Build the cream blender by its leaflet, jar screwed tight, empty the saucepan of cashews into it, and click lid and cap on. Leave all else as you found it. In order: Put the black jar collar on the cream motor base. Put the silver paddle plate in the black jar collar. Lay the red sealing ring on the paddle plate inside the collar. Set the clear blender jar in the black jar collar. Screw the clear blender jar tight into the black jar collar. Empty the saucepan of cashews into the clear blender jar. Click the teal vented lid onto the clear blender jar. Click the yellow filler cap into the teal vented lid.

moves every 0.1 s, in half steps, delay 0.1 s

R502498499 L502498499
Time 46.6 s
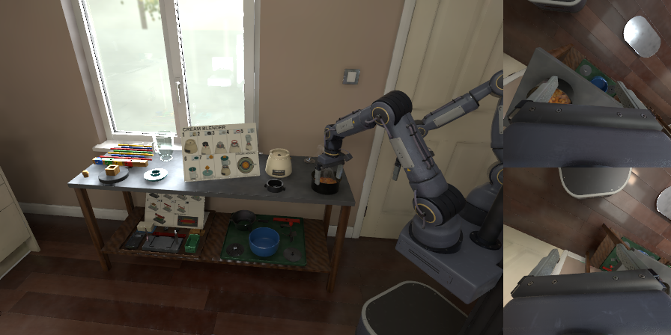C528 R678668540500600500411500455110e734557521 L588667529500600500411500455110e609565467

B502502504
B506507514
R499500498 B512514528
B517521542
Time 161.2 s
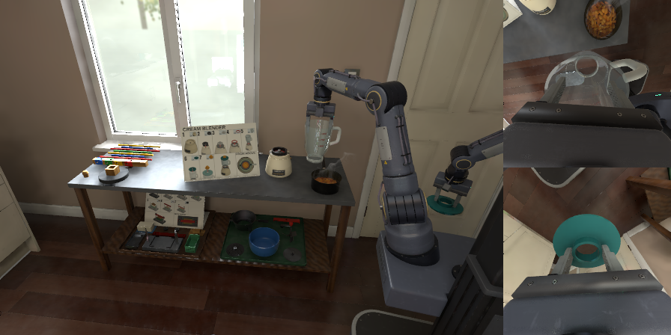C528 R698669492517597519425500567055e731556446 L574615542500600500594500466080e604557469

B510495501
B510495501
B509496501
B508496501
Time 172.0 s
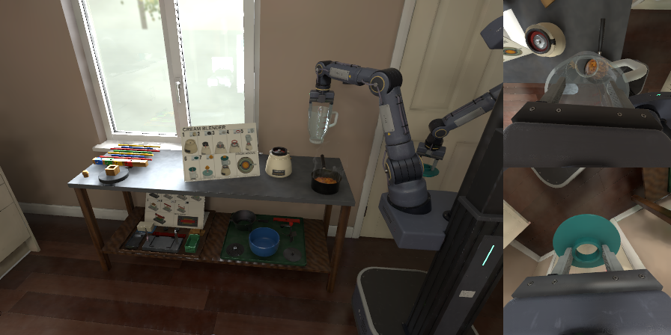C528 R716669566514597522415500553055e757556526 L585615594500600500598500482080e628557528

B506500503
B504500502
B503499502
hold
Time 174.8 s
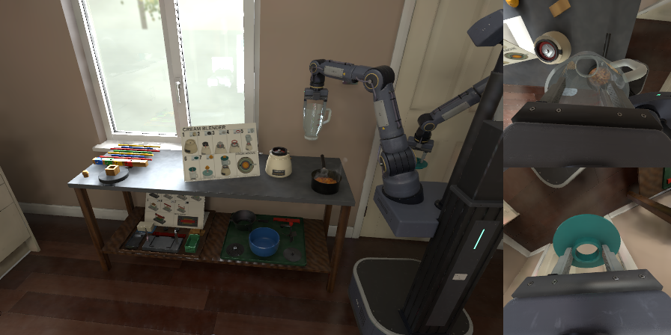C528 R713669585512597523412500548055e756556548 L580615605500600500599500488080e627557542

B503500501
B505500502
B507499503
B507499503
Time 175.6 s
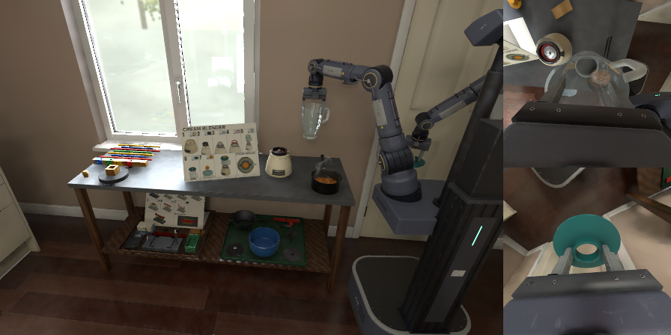C528 R712669590512597523411500546055e756556554 L579615608500600500599500490080e627557545

B511499505
B511499505
B511500505
B510500505
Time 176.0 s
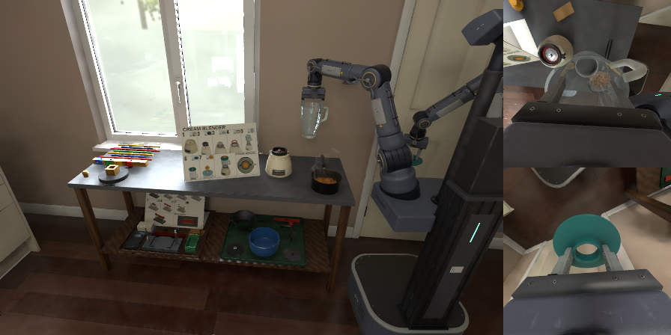C528 R711669595512597523411500545055e755556559 L578615611500600500600500491080e626557549

B510500505
B509499504
B508499504
B507500503
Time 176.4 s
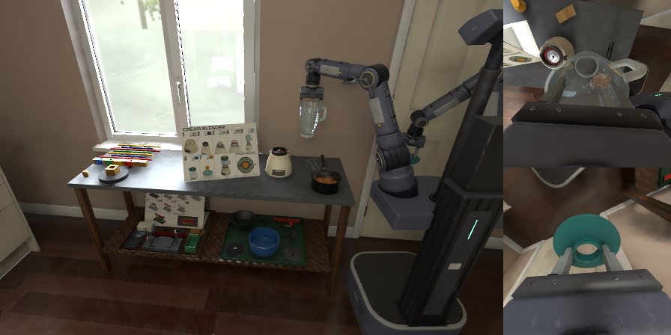C528 R710669599511597523410500544055e755556563 L577615613500600500600500493080e626557552

B505500503
B504500502
hold
hold
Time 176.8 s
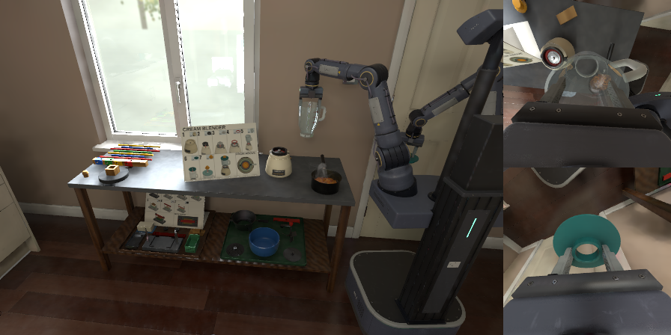C528 R710669601511597523410500543055e754556566 L576615614500600500600500493080e626557553

B501500500
B504500501
B506500503
B507499504
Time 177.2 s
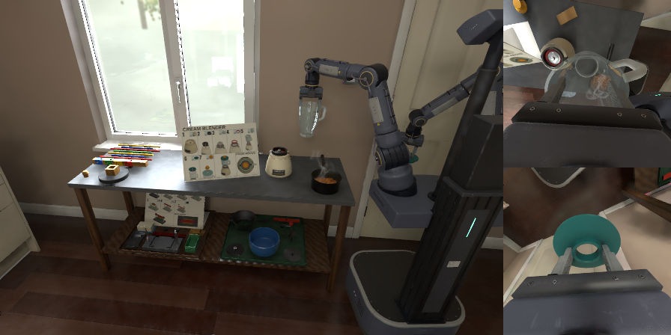C528 R709669601511597523410500543055e754556567 L576615615500600500600500494080e626557554

B508499504
B510499504
B511500505
B511500505
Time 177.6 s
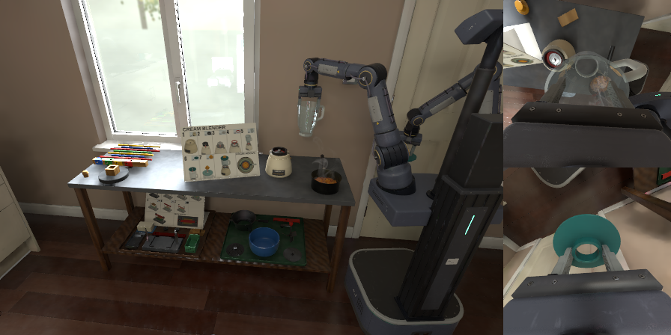C528 R709669605511597523409500542055e754556571 L575615617500600500600500495080e625557557

B510500505
B509499504
B508499504
B508500504
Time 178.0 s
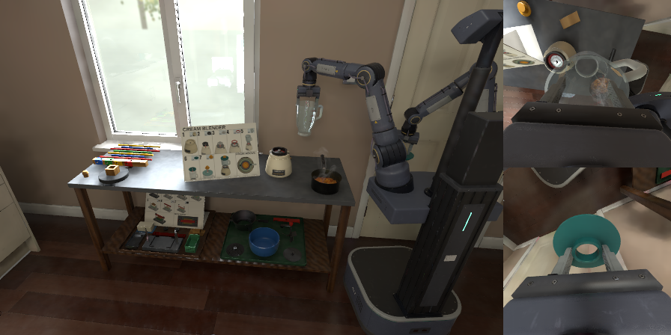C528 R707669609511597523409500541055e753556576 L573615619500600500600500496080e625557560

B506500503
B504500502
hold
hold
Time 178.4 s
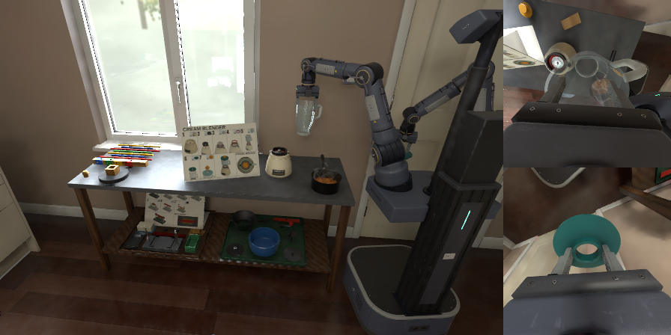C528 R707669612510597524408500540055e752556579 L573615621500600500600500497080e624557562

hold
hold
L477502493500496500500
L447508486500492500500
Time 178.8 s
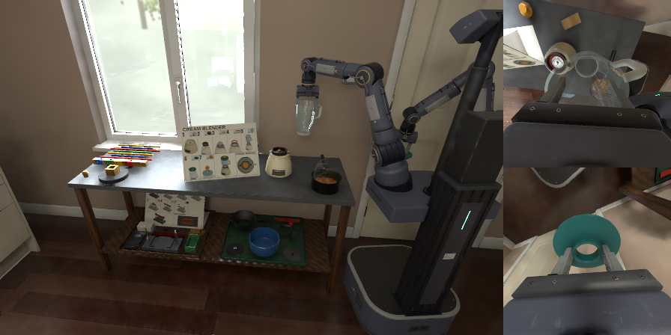C528 R707669612510597524408500540055e752556579 L571615620500600500600500498080e624557562

L414520478500484500500
L399534478500478500500
L393548475500474500500
L404554477501478502500
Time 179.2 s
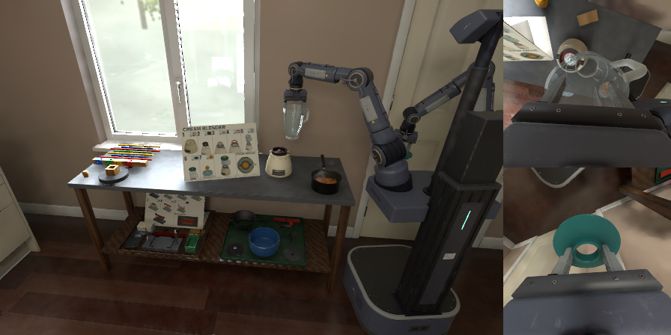C528 R707669612510597524408500540055e752556579 L554621617501600500600499510080e618562569

L430550482501484502500
L455540488501490502500
L482520494
L496504498500498500500
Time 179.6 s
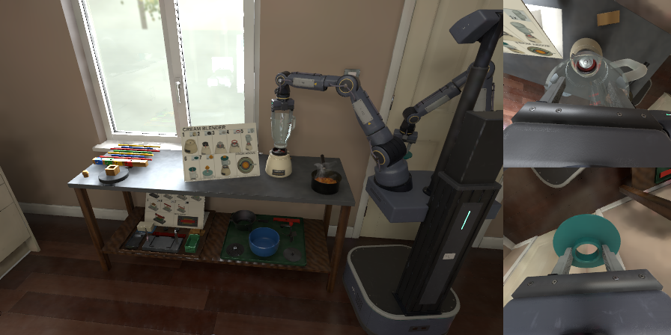C528 R707669612510597524408500540055e753556579 L540631614500600500598500520080e609571575

hold
hold
hold
L503510498
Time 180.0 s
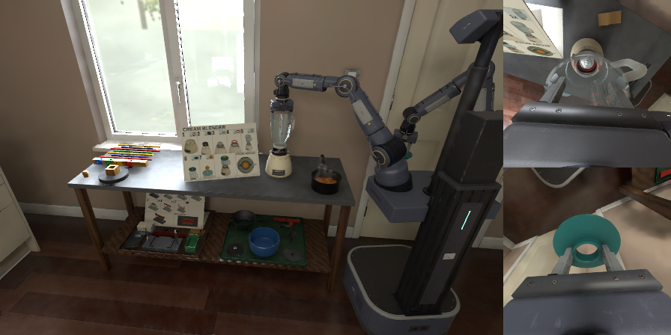C528 R707669612510597524408500540055e753556579 L540631614500600500598500520080e608572575

L502524499
L502528499
L502526499
L503522498
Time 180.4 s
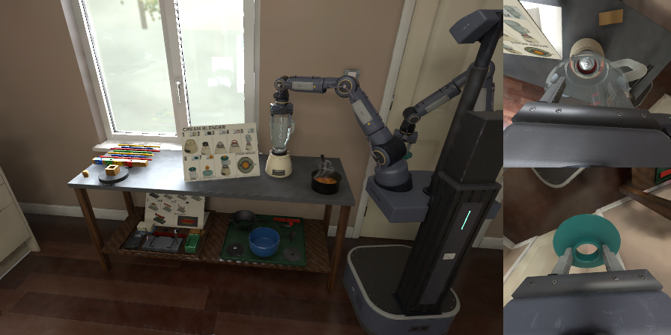C528 R707669612510597524408500540055e753556579 L540637614500600500598500520080e608572576

L503520498
L503512498
hold
hold
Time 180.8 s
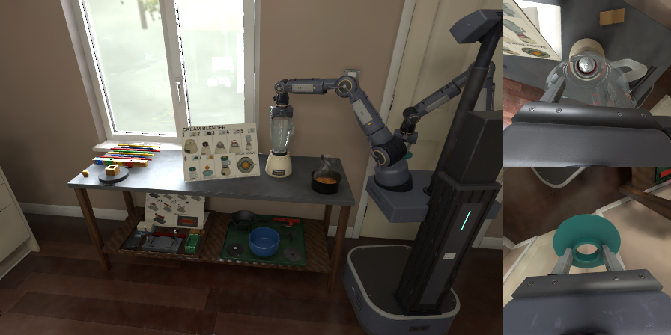C528 R707669612510597524408500540055e752556579 L540640614500600500598500520080e608572576

L502504499500524500500
L503504498500554500500
L503504498498584501500
L503504498500602500500
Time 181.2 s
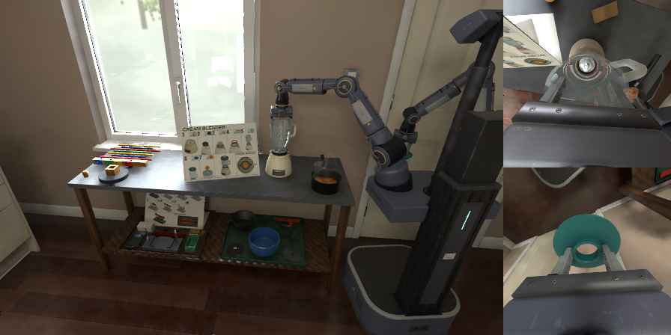C528 R707669612510597524408500540055e752556579 L540640614500600500600500496080e608572576

L502504496500612500500
L503504498500614500500
L503504498500616500500
L502504496501616502500
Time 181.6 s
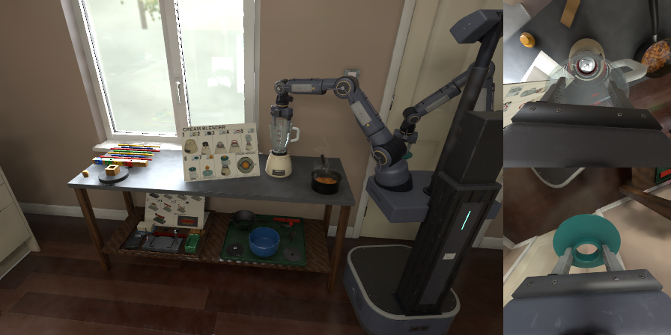C528 R707669612510597524408500540055e752556579 L540640614501600500568500427080e606572573

L502504496501614502500
L501504497500616500500
L501504497500616500500
L501504497500616500500
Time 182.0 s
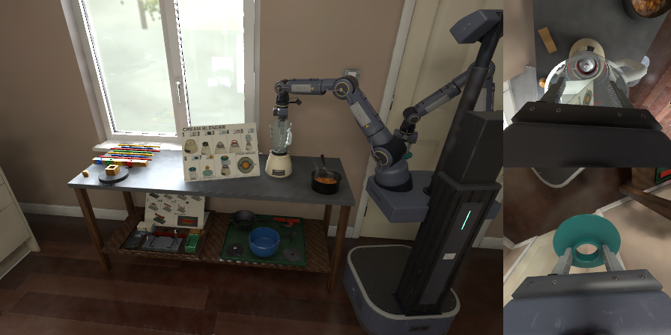C528 R707669612510597524408500540055e752556579 L540640614500600499494500400080e604571570

L501504497502618499500
L501504497502614499500
L501504497502616499500
L502504499500616500500
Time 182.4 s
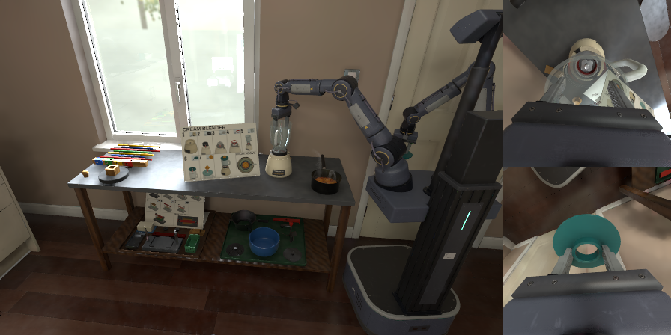C528 R707669612510597524408500540055e752556579 L540640614500600500423500436080e603572567

L502504499500614500500
L501504497502616499500
L501504497502618499500
L502504499500618500500
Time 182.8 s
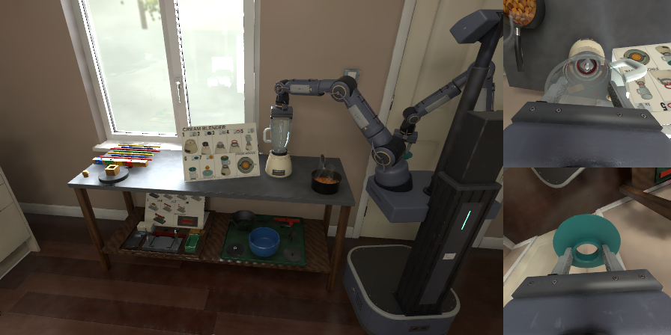C528 R707669612510597524408500540055e752556579 L540640613500600500401500511080e601572565

L502506499500616500500
L502504499499618498500
L502504499499616498500
L502506499499614498500
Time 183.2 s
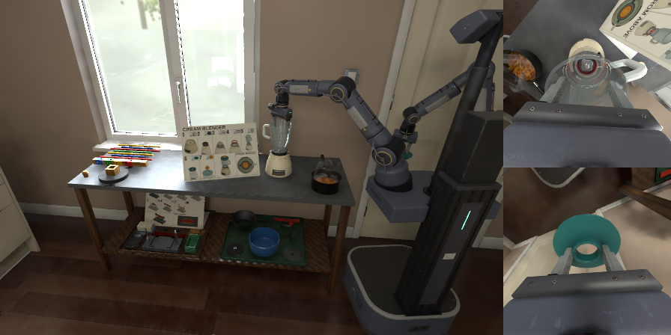C528 R707669612510597524408500540055e752556579 L540640614500600500449500586080e598573562

L502506499500614500500
L502506499500612500500
L502504499499596498500
L502504499499572498490
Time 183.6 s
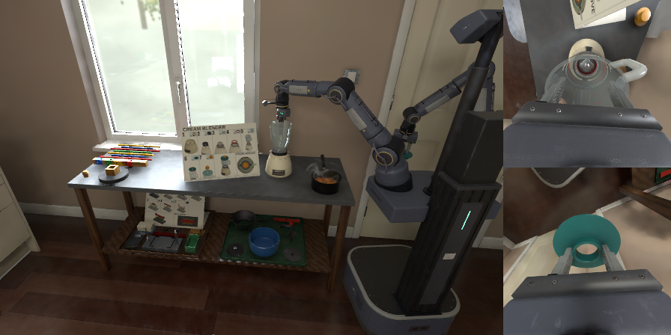C528 R707669612510597524408500540055e752556579 L540641614500600500515500599080e597573561

L503504498500540500490
L503504498500516500490
hold
hold
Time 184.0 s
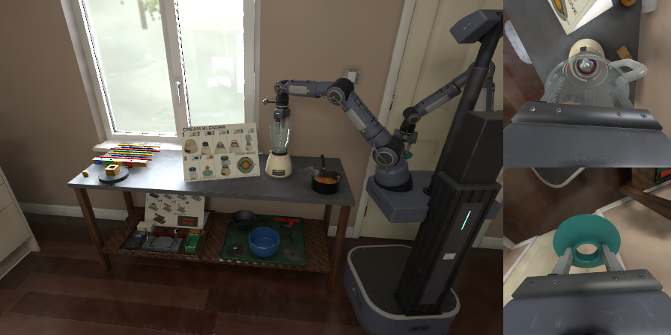C528 R707669612510597524408500540055e752556579 L540641614500600501539500592080e596574560

hold
hold
hold
hold
hold
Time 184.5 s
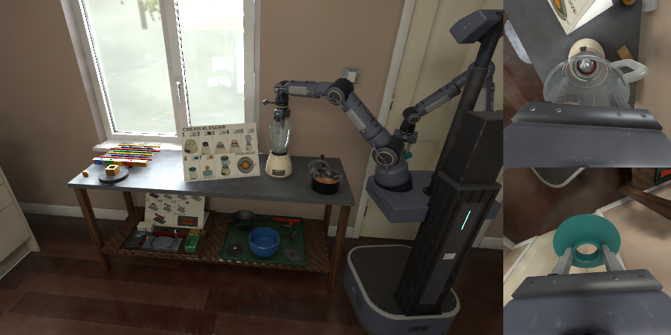C528 R707669612510597524408500540055e752556579 L540641614500600500539500592070e596574560

L502498496500496500500
L501498497500476500500
L502498499500450500500
L503498498500422500500
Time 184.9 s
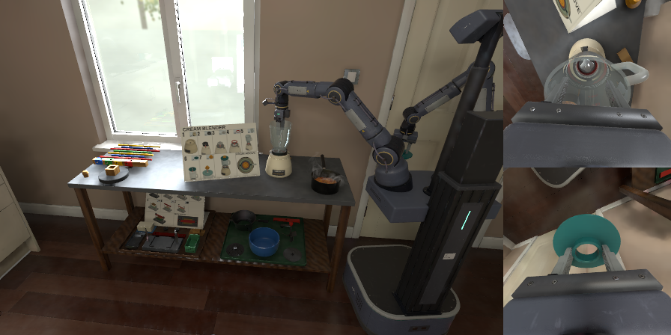C528 R707669612510597524408500540055e753556579 L540641614500600500529500596070e596574560

L502498496500400500500
L502496496500390500500
L502496499500388500500
L502498496498388501500
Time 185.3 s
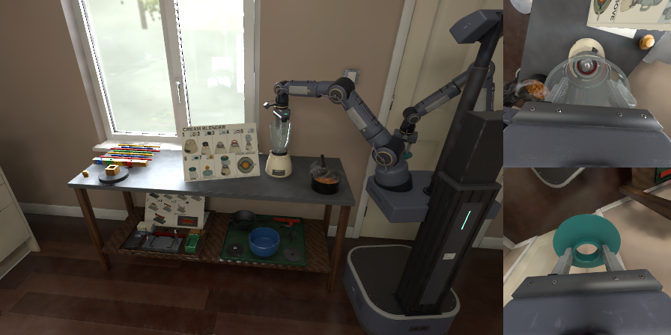C528 R707669612510597524408500540055e752556579 L540641614500600500451500587070e598573562

L503500498500388500500
L503498498500386500500
L503498498500388500500
L503498498500386500500
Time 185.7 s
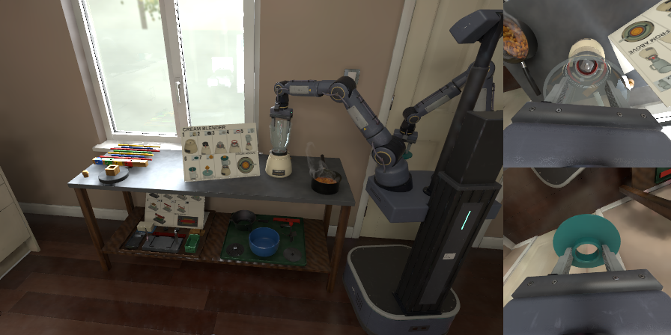C528 R707669612510597524408500540055e752556579 L540641614500600500403500525070e600572564

L502498496500388500500
L503496498500390500500
L503498498500390500500
L504498500500388500500
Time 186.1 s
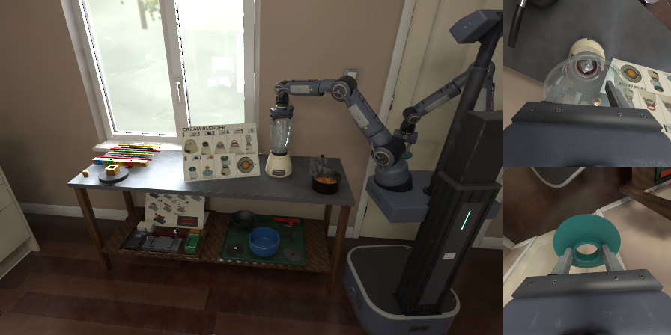C528 R707669612510597524408500540055e752556579 L540641614500600500409500458070e602572566

L503498498500386500500
L502498499500388500500
L503498501500388500500
L502498499500388500500
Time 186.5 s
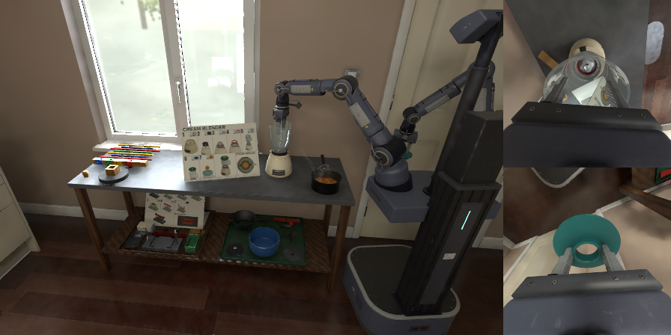C528 R707669612510597524408500540055e752556579 L540642614500600500467500406070e604571568

L503496501500386500500
L502498499500388500500
L502498499500388500500
L502498499500386500500
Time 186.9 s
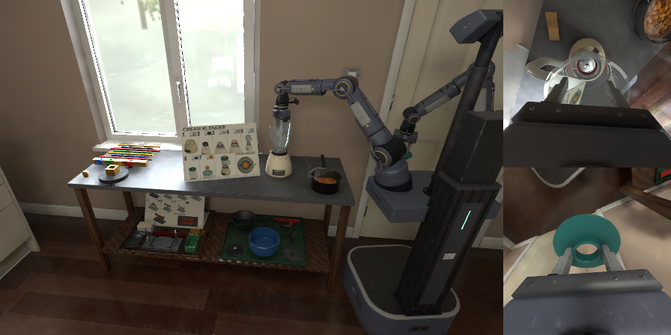C528 R707669612510597524408500540055e752556579 L540641614500600500545500411070e605572571

L502496499500388500500
L502498499500390500500
L502498499500390500500
L502498499500408500500
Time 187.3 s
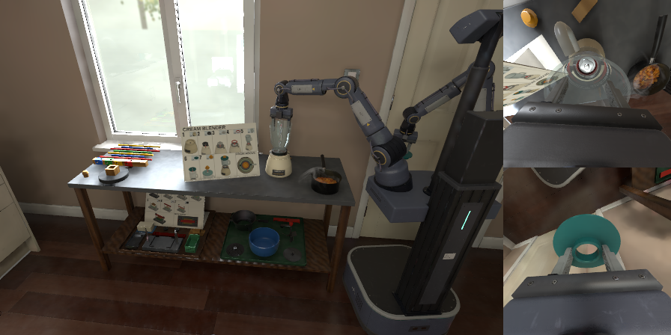C528 R707669612510597524408500540055e752556579 L540641614501600500598499478070e607572575

L502498499500428500514
L501498497498460501500
hold
L502496499501498502500
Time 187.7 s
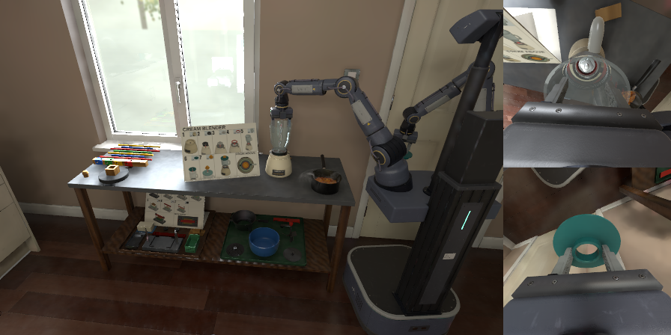C528 R707669612510597524408500540055e752556579 L540642614501600500599500512070e608573577

hold
hold
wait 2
L502500496500512500500
L502506496500534500500
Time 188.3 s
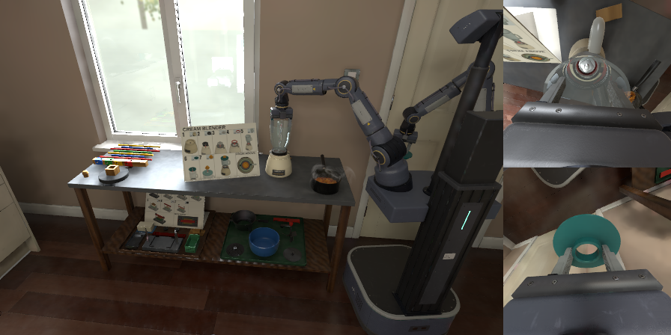C528 R707669612510597524408500540055e753556579 L540642614500600500599500512080e608573577

L502512496500560500500
L503514498500582500500
L502516496500598500500
L502514496500600500500
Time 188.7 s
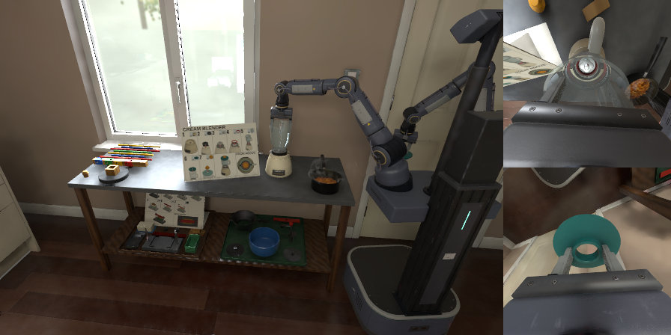C528 R707669612510597524408500540055e752556579 L540642614500600500594500466080e607572574

L502512496500600500500
L502512496500600500500
L502514496500604500500
L502512496500602500500
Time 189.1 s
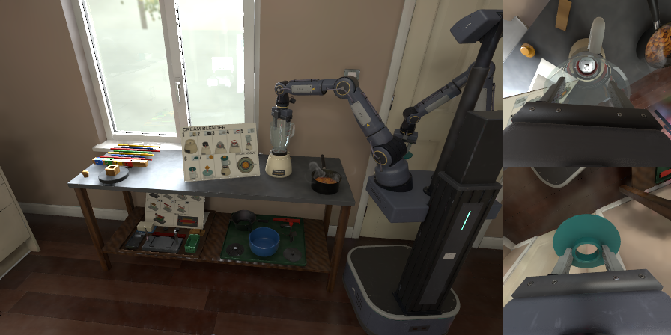C528 R707669612510597524408500540055e752556579 L541642614500600500549500413080e605572572

L501512494500602500500
L501512494500602500500
L501514494500602500500
L500514496500604500500
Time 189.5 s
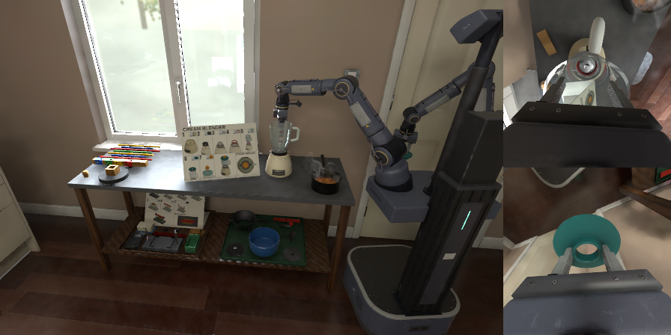C528 R707669612510597524408500540055e752556579 L541642614500600500490500401080e604571569

L500512496500604500500
L501512497499602498500
L501512497499602498500
L501512497500600500500
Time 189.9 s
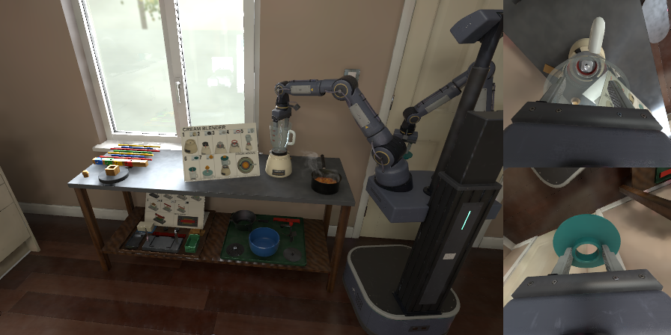C528 R707669612510597524408500540055e752556579 L540642614500600500426500433080e602572567

L501512497500602500500
L499512498500602500500
L499512498500604500500
L501512497500596500500
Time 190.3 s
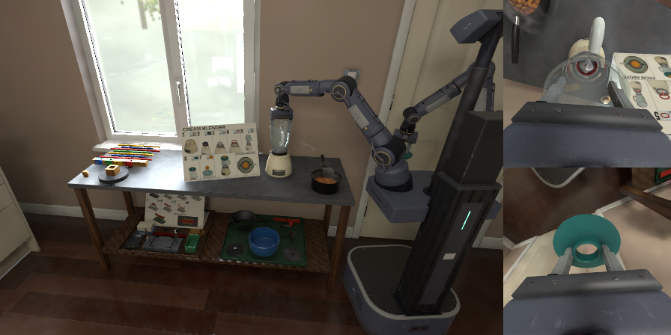C528 R707669612510597524408500540055e752556579 L540642613500600500400500496080e601572565

L501514497500584500500
L501514497499564498500
L502512499499548498500
L502512499500540500500
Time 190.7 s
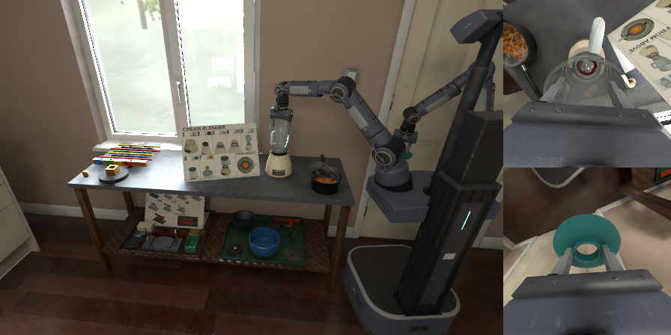C528 R707669612510597524408500540055e752556579 L540642614500600500415500552080e599573563

L502514499500536500500
L502514499499536498500
L502514499500538500500
L502514499500534500500
